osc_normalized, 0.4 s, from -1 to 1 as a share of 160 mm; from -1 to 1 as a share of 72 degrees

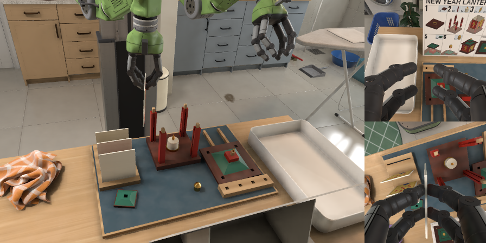R 509 -68 295, -1 -1 -100, 25 97 -1, 0, tips 18 -5 146, 18 8 146, -18 7 146, -18 -5 146. L 591 280 391, 65 0 -76, 0 -100 0, 22, tips 18 18 146, 18 -19 146, -18 -19 146, -18 19 146. Base. Camera 1200 -234 679, -75 31 -59, 33 94 8

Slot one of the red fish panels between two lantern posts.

[0.110, 0.193, 0.028, 0.002, -0.001, -0.406, 1.00, 0.000, 0.000, 0.000, 0.000, 0.000, 0.000, 0.000, 0.000, 0.000, 0.000, 0.000, 0.000, 0.000, 0.000, 0.000, 0.000, 0.000, 0.000, 0.66, 0.000, 0.000, 0.000, 0.000, 0.000, 0.000, 0.000, 0.000, 0.000, 0.000, 0.000, 0.000, 0.000, 0.000, 0.000]
